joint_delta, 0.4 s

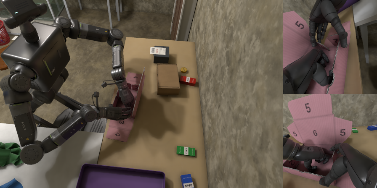R joints 34 46 -51 119 32 -44 81, 457 -60 69, 8 71 -70, 100 -4 7, 96, tips 15 -14 121, 21 102 125, 10 107 124, -16 109 120, -28 103 103. L joints 67 29 -85 101 49 -53 29, 463 -1 -1, 0 0 -100, -66 75 0, 17, tips 17 -24 107, 17 -69 107, 6 -44 74, -10 -41 66, -21 -39 60. Torso joints 270. Base. Camera 715 -625 1053, -14 57 -81, 97 25 1

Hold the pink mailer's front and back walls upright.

R509499492485527506490483t499516504i499490503m494490503r504489501l501495503 L495495493490499500498510t501503502i497487506r500500499l500500500 T499 B500500500
